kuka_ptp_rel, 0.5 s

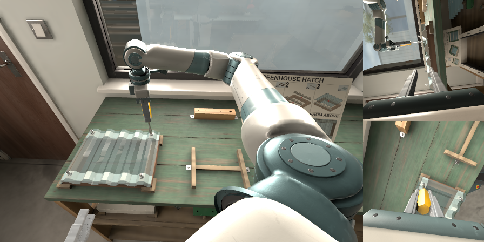R joints 76 54 -70 108 84 -100 -4, 576 -325 172, 0 0 -100, -83 56 0, 28. L joints -12 32 -35 126 -137 6 -114, 440 29 68, 67 -74 1, 0 0 -100, 40. Torso joints 716. Base. Head -45 44. Camera 112 -59 645, 51 -51 -70, -71 -71 0

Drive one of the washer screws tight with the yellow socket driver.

R: PTP_REL {A1 1.87, A2 0.39, A3 -2.37, A4 0.54, A5 0.47, A6 1.03, A7 -59.59}
R: GRIP(0.0)
L: PTP_REL {A1 -0.14, A2 -0.19, A3 0.39, A4 0.43, A5 -0.08, A6 0.59, A7 0.08}
SET_torso({t1 -2.7})
